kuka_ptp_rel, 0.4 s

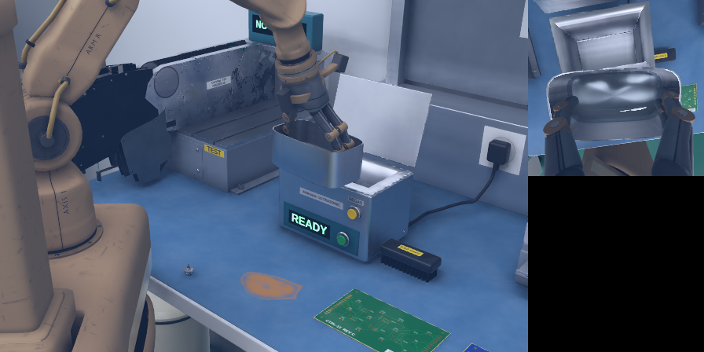R joints 65 27 92 -7 49 60, 246 -358 1076, 20 -27 -94, -78 -62 1, 101, tips 0 -57 122, 10 58 123, -10 58 123. Torso joints 535. Camera -677 -239 1436, 91 -4 -41, -4 -100 0

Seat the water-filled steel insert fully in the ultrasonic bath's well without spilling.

PTP_REL {A1 -3.41, A2 18.73, A3 -32.01, A4 -6.13, A5 16.08, A6 -3.75}
GRIP(105.9)
